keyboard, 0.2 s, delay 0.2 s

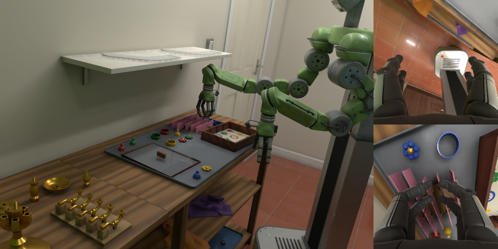R 167 584 1886, 0 100 1, 67 1 -74, 12, tips 18 -14 147, 18 14 147, -18 14 147, -18 -14 147. L 388 571 1369, 0 100 0, 6 0 100, 126, tips 18 74 147, 18 -74 147, -18 -74 147, -18 74 147. Base. Camera 657, 4 33 94, 99 -11 0

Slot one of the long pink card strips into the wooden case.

R> a28 f1 s8 q5
